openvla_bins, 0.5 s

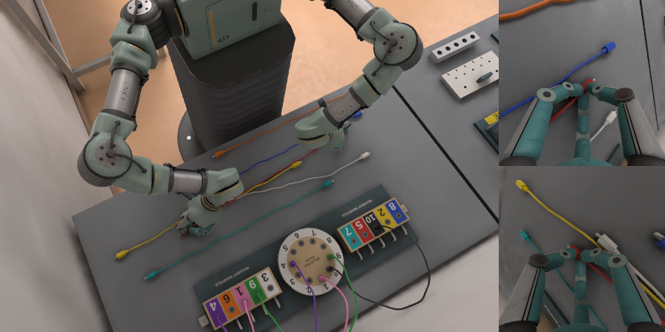R -171 177 1036, -47 55 68, 72 -20 66, 8, tips 0 -18 147, 9 1 143, -8 2 143. L 284 -99 1142, 51 -5 86, 66 -62 -43, 7, tips 0 17 147, 9 -1 143, -8 -1 143. Base. Camera 1868, 0 -35 -94

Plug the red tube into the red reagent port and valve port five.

128 128 128 128 128 128 0 128 129 128 129 130 130 127 128 129 128 128 128 128 128 128 0 128 128 128 128 128 128 128 128 128 128 128 128
